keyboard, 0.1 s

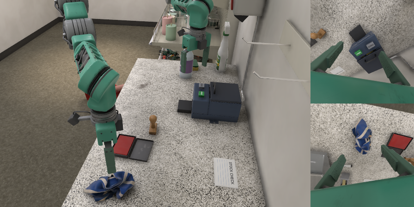R -131 543 526, 0 100 0, -24 0 97, 104. L 167 495 993, 0 100 0, 85 0 52, 104. Base. Camera 705, 0 57 82, 100 0 0

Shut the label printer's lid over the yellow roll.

esc
